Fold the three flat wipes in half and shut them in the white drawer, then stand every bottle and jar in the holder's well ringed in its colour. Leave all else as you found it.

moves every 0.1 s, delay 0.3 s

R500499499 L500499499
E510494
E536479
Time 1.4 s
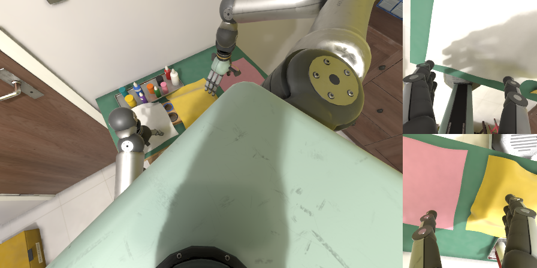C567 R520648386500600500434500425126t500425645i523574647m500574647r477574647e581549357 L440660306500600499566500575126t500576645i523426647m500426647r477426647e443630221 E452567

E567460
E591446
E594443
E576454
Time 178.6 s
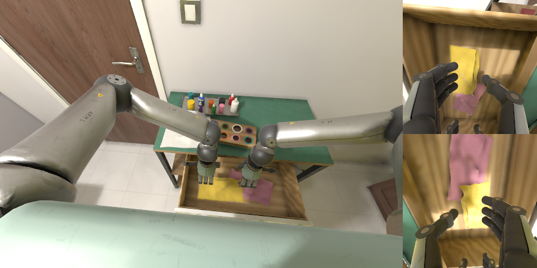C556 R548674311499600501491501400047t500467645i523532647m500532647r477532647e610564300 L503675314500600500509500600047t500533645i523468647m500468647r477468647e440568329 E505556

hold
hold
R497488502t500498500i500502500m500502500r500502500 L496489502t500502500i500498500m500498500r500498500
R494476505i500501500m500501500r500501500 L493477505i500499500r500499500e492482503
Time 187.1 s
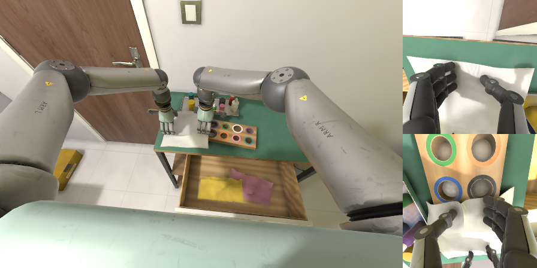C556 R503660373500600499481499402049t500466645i523533647m500533646r477533647e544557319 L455668377500600499509501600043t500528644i523465646m500468646r477469646e416558327 E505556

Rt500506499i500497500m500497500r500497500 Lt500504501i500503500
Rt500508498i500496499m500496499r500496499 Lt500505501m500499500r500499500
Lt500503501i500502500m500501500r500501500
Rt500507499i500496499m500496499r500496499 Lt500501500i500501500m500499500r500500501
Ri500497500m500496500r500497500 Lt500496499i500502500m500501500r500502500
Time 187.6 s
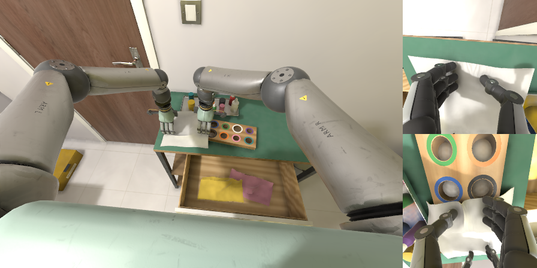C556 R503660373500600499481499402044t500470644i523531646m500531646r477531646e544557319 L455668377500600499509502600042t500530645i523466646m500470646r477470646e416558327 E505556

Lt500493499i500504500m500503500r500503500
Ri500497500m500497500r500498500 Lt500492499r500504499
Rt500502500m500497500r500498500 Lt500493499i500505500m500504500r500504499
Rt500503500i500497500m500497500r500498500 Lt500494499i500506499m500504499r500504499
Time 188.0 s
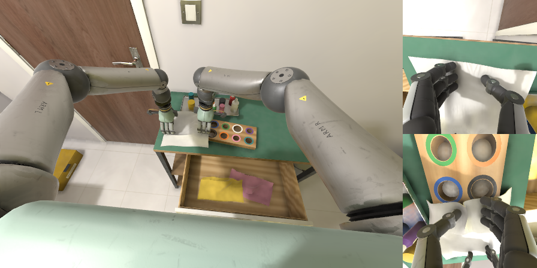C556 R503660373500600499481499402034t500476643i523527646m500528646r477527646e544557319 L455668377500600499509502600040t500528644i523466646m500470646r477470647e416558327 E505556

Rt500503500m500497500r500497500 Li500507499r500504499
Rt500503500i500498500m500497500 Lt500496500m500503500r500504500
Rt500503500i500497500m500497500r500497500 Lt500497500i500506500m500503500
Rt500503500m500497500 Lt500504502i500502501m500500501r500500501
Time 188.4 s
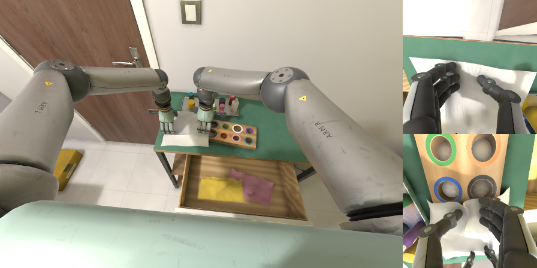C556 R503660373500600499481499402029t500478643i523524646m500525646r477525646e544557319 L455668377500600499509501600029t500521643i523469646m500475646r477475646e416558327 E505556

Rt500503500i500497500m500497500r500498500 Li500504501m500501501r500500501
Rm500497500r500498500 Li500505500
Rt500501500
Rt500499501m500499501 Li500506500
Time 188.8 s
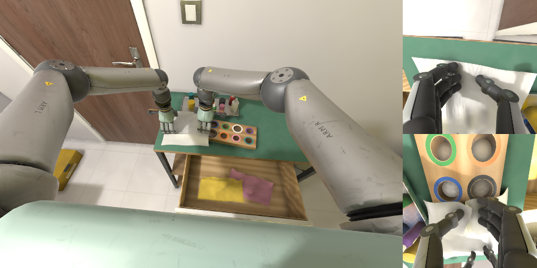C556 R503660373500600499481499402024t500481643i523521646m500522646r477522646e544557319 L455668377499600499509501600028t500522645i523470647m500476646r477476647e416558327 E505556

Rt500498501i500500501r500500501
hold
Lt500497499i500502499m500502499r500502499
Lt500495499i500503499
Lt500497499m500502500
Rt500498501 Lt500499500i500502499
Lt500505501i500508500m500498501r500499501
Li500509500m500498500
Li500510500
Li500511499m500499500
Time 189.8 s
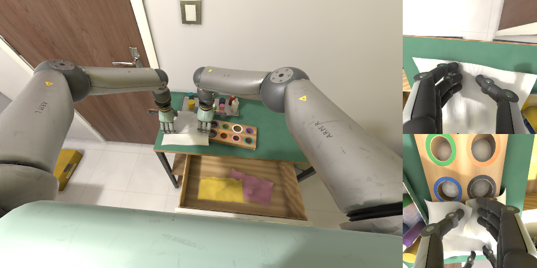C556 R503660373500600499481499402024t500480644i523521646m500522646r477521647e544557319 L455668377499600499509501600024t500521644i523470647m500478646r477478646e416558327 E505556

Lt500502500i500509499m500498500r500498500
L501498501t500502500
L501496501t500502500
L501497501t500504500i500499499m500496500r500496500
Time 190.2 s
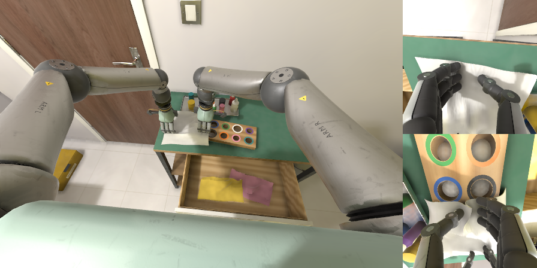C556 R503660373500600499481499402024t500480644i523521647m500522646r477521647e544557319 L455668377499600498509502600030t500524645i523475647m500477646r477477647e416558328 E505556

L501498501t500501500i500496500m500499500r500499500
L502498502500501500500t500504500i500491500m500496500r500496500
L502499502499501500500t500501500i500495500m500499500r500499500
L502499503t500505500i500493500m500496500r500496500
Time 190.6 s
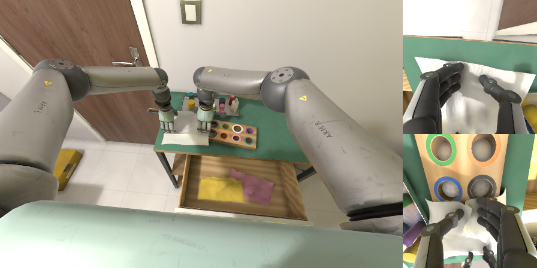C556 R503660373500600499481499402024t500480644i523521647m500522646r477521647e544557319 L455668378500600499509501600035t500527645i523479646m500474647r477474647e416557327 E505556

L502499503t500502500i500498500m500499500r500499500
L502499502500501500500t500505500i500495500m500496500r500496500
L502499501t500502500i500499500m500499500r500499500
L502499501t500504500i500495500m500496500r500495500
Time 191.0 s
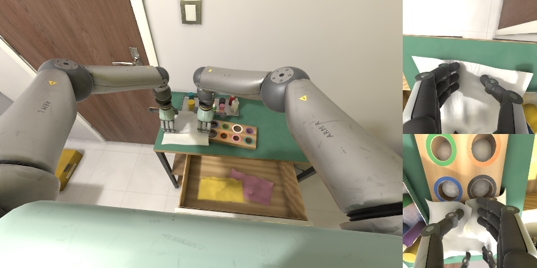C556 R503660373500600499481499402024t500480644i523521647m500522646r477521647e544557319 L456667380500600498510502599042t500530645i523471646m500471647r477471647e418558328 E505556

Lt500507500i500493500m500493500r500493500
Lt500510500i500490500m500490500r500490500
hold
hold
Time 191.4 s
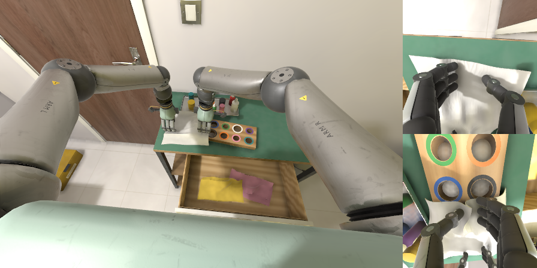C556 R503660373500600499481499402024t500480644i523521647m500522646r477521647e544557319 L457667381500600498511502599047t500533645i523468646m500469647r477468647e419558328 E505556

hold
L501500499
hold
L500501499r500499500
L500502499
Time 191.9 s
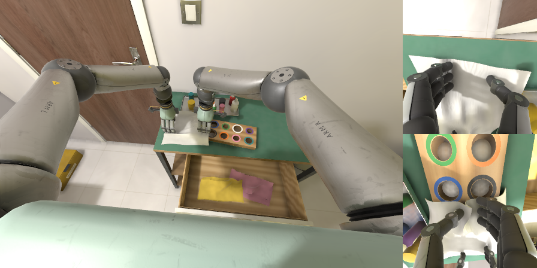C556 R503660373500600499481499402024t500480644i523521647m500522646r477521647e544557319 L457667380500600498511502599064t500542645i523460646m500460647r477460647e419558328 E505556

L501502499
L501501499
Lt500501500
hold
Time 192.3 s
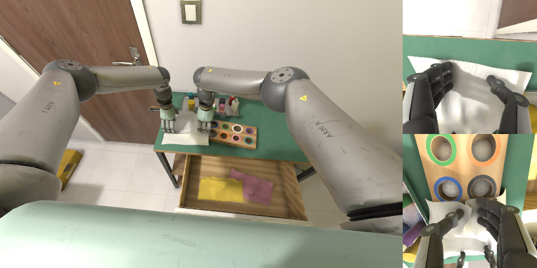C556 R503660373500600499481499402024t500480644i523521647m500522646r477521647e544557319 L457668381500600498511502599064t500542645i523460646m500460647r477459647e420558328 E505556

L501501499499501501500
Lt500502500
hold
Lt500499500i500501500m500501500r500502500
Lt500497500i500502500m500502500
